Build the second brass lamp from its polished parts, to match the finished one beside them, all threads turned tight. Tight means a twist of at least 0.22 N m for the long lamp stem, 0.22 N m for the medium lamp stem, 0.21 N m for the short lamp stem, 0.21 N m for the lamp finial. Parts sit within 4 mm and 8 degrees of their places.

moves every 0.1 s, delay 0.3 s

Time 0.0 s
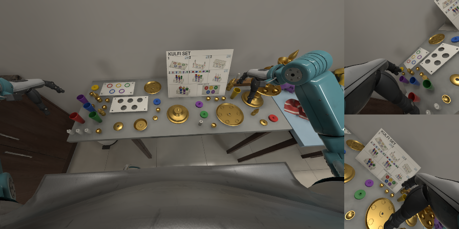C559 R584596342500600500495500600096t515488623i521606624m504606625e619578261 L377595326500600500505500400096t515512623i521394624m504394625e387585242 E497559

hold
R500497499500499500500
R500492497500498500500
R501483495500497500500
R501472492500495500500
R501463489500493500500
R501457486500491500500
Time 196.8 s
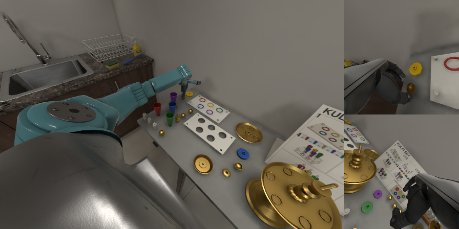C547 R623569222500600500559500581034t515513610i515581611m506543575e595529131 L521618413500600500496500400043t515482624i524424625m506424625e463570342 E548547

L500518500
L500515500
L500511499
L500505500
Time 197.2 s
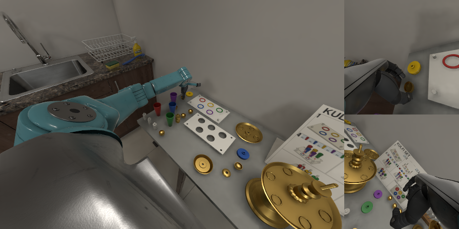C547 R623569222500600500559500581034t515513610i515581611m506543575e594529131 L522623413500600500496500400043t515482624i524424625m506424625e464571342 E548547

hold
hold
hold
E493501
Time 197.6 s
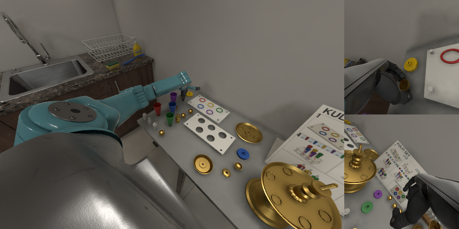C547 R623569222500600500559500581034t515513610i515581611m506543575e595529131 L522627413500600500496500400043t515482624i524424625m506424625e464572341 E548547

E471501
E439502
E406503
E380504
E366504
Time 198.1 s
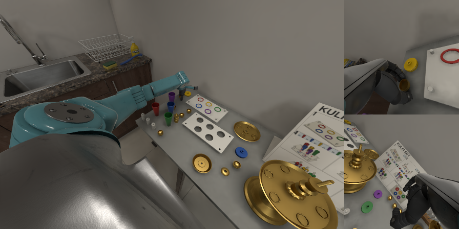C547 R623569230500600500553500585034t515513610i515581611m506543575e601529138 L509627414500600500503500400043t515482624i524424625m506424625e457572338 E544547

E365504
E379503
E405503
E440502
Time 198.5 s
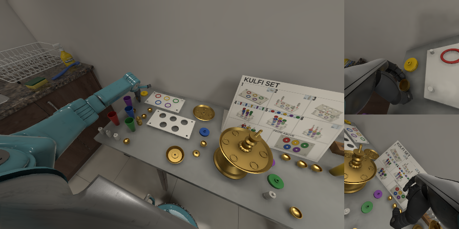C548 R607568290500600500504500600034t515513610i515581611m506543575e634529199 L418627394500600500552500414043t515482624i524424625m506424625e409572302 E514548

hold
hold
hold
hold
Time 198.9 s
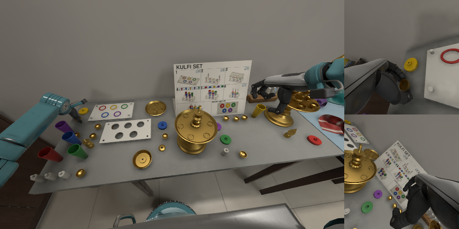C549 R576568327500600500465500594034t515513610i515581611m506543575e636529252 L361626348500600500581500441043t515482624i524424625m506424625e389572261 E491549

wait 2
Lt500498500i500501500m500501500
Lt500494500i500505500m500505500
hold
Lt500495500i500504500m500505500
Lt500495500i500504500m500505500
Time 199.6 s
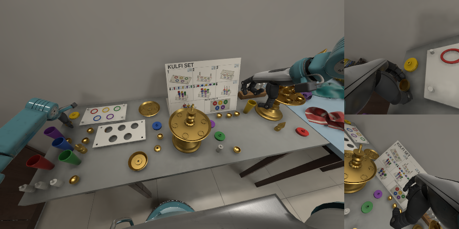C549 R574568328500600500463500593034t515513610i515581611m506543575e635529256 L359626345500600500582500443040t515480625i524425625m506425625e388572258 E490549

Lt500496500i500504500m500505500
Lt500496500i500504500m500505500
Lt500495500i500504500m500505500
Lt500500499i500505500m501500500
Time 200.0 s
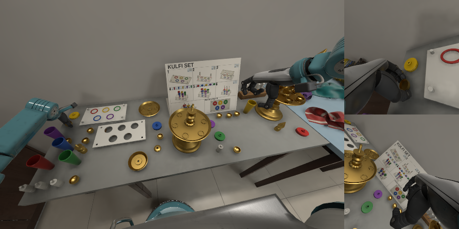C549 R574568328500600500463500593034t515513610i515581611m506543575e635529256 L359626345500600500582500443029t515475625i524430625m506431625e388572258 E490549

Lt500496499i500501500m500501499
Lt501491498i499502499m500503498
Lt501489498m500504499
Lt501492498m500503499
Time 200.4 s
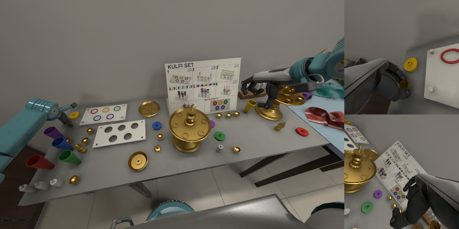C549 R574568328500600500463500593034t515513610i515581611m506543575e635529256 L359626345500600500582500443025t515474625i524434626m507434626e388572258 E490549

Li500503499
Li500504499
L500497500m500504498
L500493500
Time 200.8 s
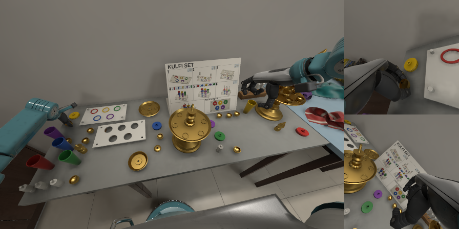C549 R574568328500600500463500593034t515513610i515581611m506543575e635529256 L359626345500600500582500443024t515472624i523432625m507434625e388572258 E490549

L500485500m500504499
L501479500
L508476499500502500500t500492498
L517476498500504500500
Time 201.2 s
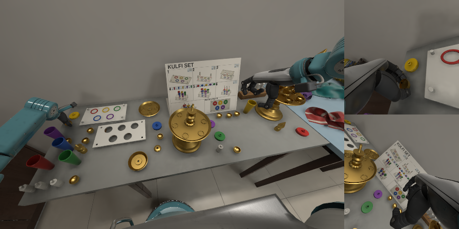C549 R574568328500600500463500593034t515513610i515581611m506543575e635529256 L359624345500600500582500443024t515472624i524433625m507434625e387571258 E490549

L531480495500507500500
L543485493499509499500t501491498i499505499m500505498
L549488491499510499500
L552488491500511500500t501490498e497501494
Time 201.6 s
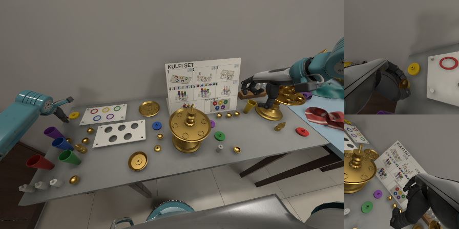C549 R574568328500600500463500593034t515513610i515581611m506543575e635529256 L364614344499600500580501440024t515472624i524433625m507434625e385569255 E490549

L552488492500512500500
L552488492499512499500
L553489492499511499500
L552488492499511500500
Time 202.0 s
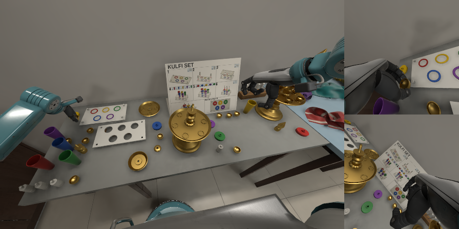C549 R574568328500600500463500593034t515513610i515581611m506543575e635529256 L385609341499600501569501428023t515472624i524433625m507435625e383570252 E490549

L552488492499511500500
L552488492500511499500e509502512
L552488491500511499500
L551488491499511500500
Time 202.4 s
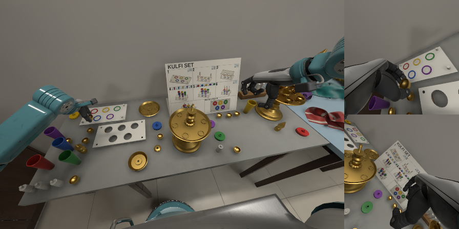C549 R574568328500600500463500593034t515513610i515581611m506543575e635529256 L410603337499600500555501416023t515471624i524433625m507435625e387572255 E490549

L552488492499511500500
L552489492500511499500
L552488492500511499500
L552489491499510500500e524500523
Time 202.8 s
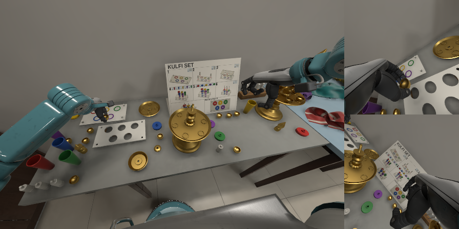C549 R574568328500600500463500593034t515513610i515581611m506543575e635529256 L430598333499600500542500409023t515471624i524433625m507435625e393574262 E490549

L552489492500510500500e526498524
L551489492500510500500
L551489492500510500500
L552488492500510499500e529487524
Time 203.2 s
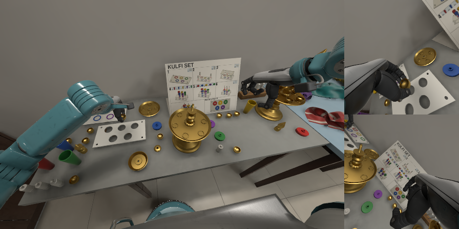C549 R574568328500600500463500593034t515513610i515581611m506543575e635529256 L452593330499600500527500404023t515471624i524433625m507435625e403574272 E490549

L552488491499510499500e524475525
L552489491499510500500e523466526
L552490491500510500500e525465524
L551492492500510499500e527465521
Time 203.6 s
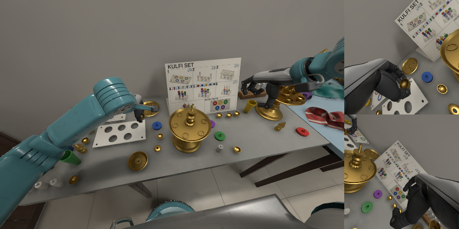C549 R574568328500600500463500593034t515513610i515581611m506543575e635529256 L475588326500600500513500401023t515471624i524433625m507435625e416569282 E490549

L546496493500509499500e525468516
L537502494500508499500e522478510
L523507496500505499500
L510510498
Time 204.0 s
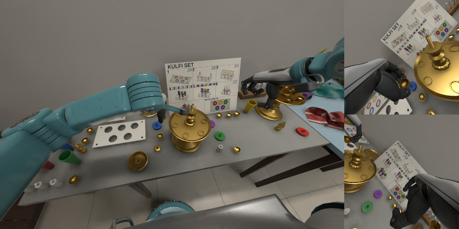C549 R574568328500600500463500593034t515513610i515581611m506543575e635529255 L499585322499600500496500400023t515471624i524433625m507435625e427554291 E490549

L503507500
L500503500
hold
hold
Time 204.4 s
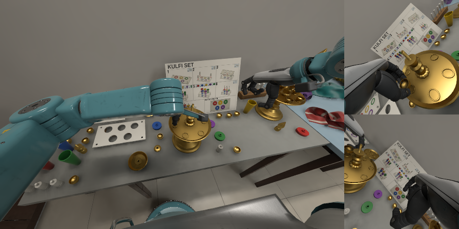C549 R574568328500600500463500593034t515513610i515581611m506543575e635529255 L505588321500600500492500400023t515471624i524433625m507435625e431553292 E490549

hold
hold
L499502499
L499505499
L499508499
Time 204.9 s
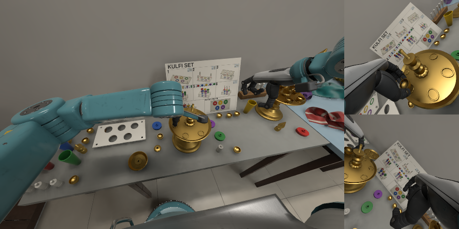C549 R574568328500600500463500593034t515513610i515581611m506543575e635528255 L505588321500600500492500400023t515471624i524433625m507435625e431553292 E490549

L499508499
L500507499
L500506500i500506499m499503500
hold
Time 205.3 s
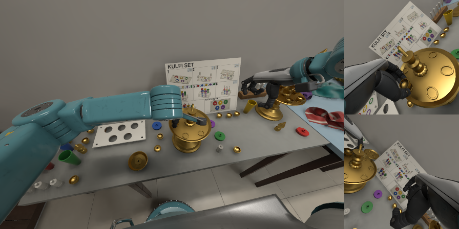C549 R574568328500600500463500593034t515513610i515581611m506543575e635528255 L505591321500600500492500400023t515471624i524433625m507435625e430555292 E490549

hold
hold
Lt501494498i499504498m500502499 E502500
E518498
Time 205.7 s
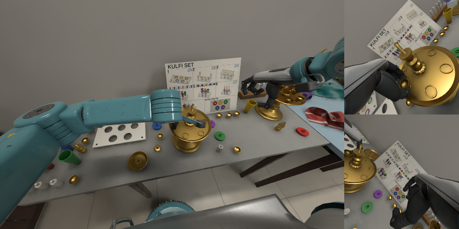C549 R574568328500600500463500593034t515513610i515581611m506543575e635528255 L505592321500600500492500400022t515471624i525433626m506435625e430556291 E490549

Lt501494499 E547495
E581492
E608489
E623488
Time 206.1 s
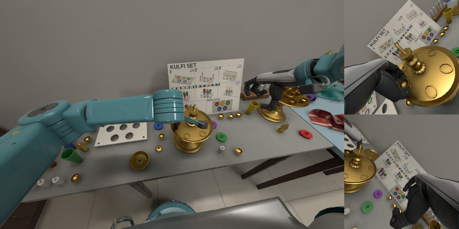C548 R585568319500600500474500597034t515513610i515581611m506543575e637529240 L515593320500600500481500402023t515472624i524433625m506435625e438556299 E497548

E620488
E602490
E569494
hold
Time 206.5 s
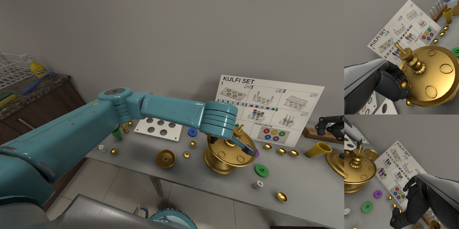C545 R618569267500600500525500597034t515513610i515581611m506543575e624530172 L557594301500600500435500424023t515472624i524433625m506435625e480557321 E526545

hold
hold
hold
hold
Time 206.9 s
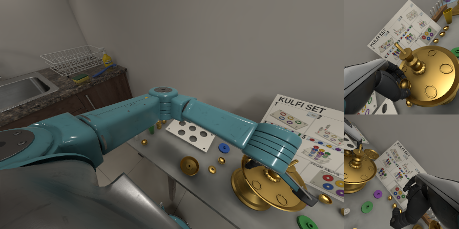C544 R622570245500600500542500591034t515513610i515581611m506543575e612530151 L569594290500600500422500437023t515472624i524433625m506435625e496557324 E536544

hold
Li499504500
Lt501497499i500502500m500501500
Lt500501500i500500499m500499500
Li500499499
Lt500502500i500498500m500498500
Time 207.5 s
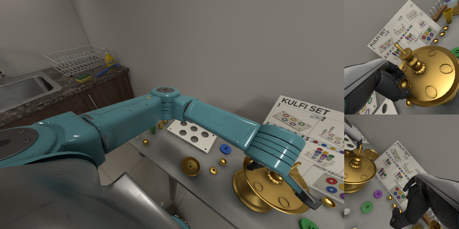C544 R622570245500600500542500591034t515513610i515581611m506543575e612530150 L569594290500600500422500437023t515472624i524433625m506435625e496557324 E536544

Lt500502500i500498500m500497500
Lt500503500i500497500m500496500
Lt500508500i500493501m500492500
Lt500507500
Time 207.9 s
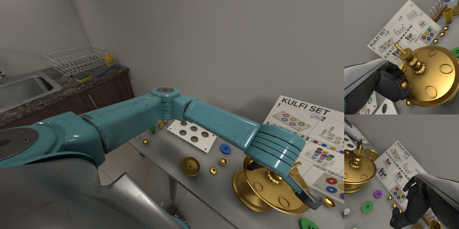C544 R622570245500600500542500591034t515513610i515581611m506543575e612530150 L569594290500600500422500437027t515474625i524431625m506433625e496557324 E536544

Li500497501
hold
hold
hold
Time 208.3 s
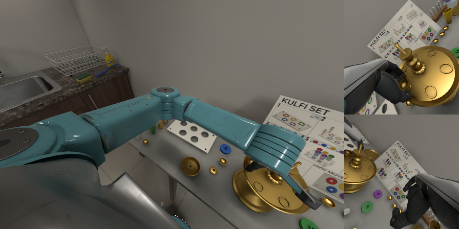C544 R622570245500600500542500591034t515513610i515581611m506543575e612530150 L569594290500600500422500437041t515481625i524424626m506425625e497557324 E536544

L500496500m501500500
L500490500
L499482503500501500500
L497476507e498480506
L494477517500502500500e488473514
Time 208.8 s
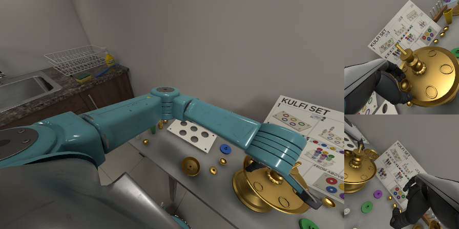C544 R622570245500600500542500591034t515513610i515581611m506543575e612530150 L569591290500600500422500437042t515482624i524425626m507425625e497556324 E536544

L490484528500503500500e477479518
L486489535500504501500
L485491537500505500500
L485493537500505500500
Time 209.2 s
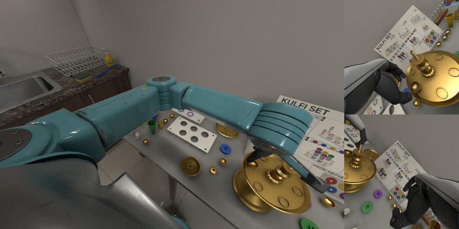C544 R622570245500600500542500591034t515513610i515581611m506543575e612530150 L567583297500600500420500439042t515482625i524425626m507425625e492548329 E536544

L484495537500504500500e467504513
L482497536500504500500
L479500535500505500500
L477502534500505500500
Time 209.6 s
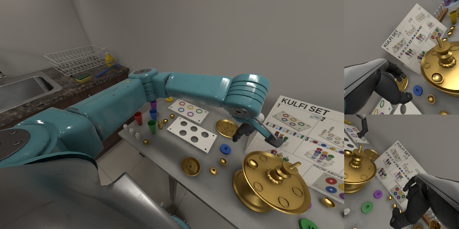C544 R622570245500600500542500591034t515513610i515581611m506543575e612530150 L559580315500600500416500446042t515482625i524425626m507425625e477547336 E536544

L475505532500504500500
L474508530500504501500
L473510529500504501500
L472512527500504500500
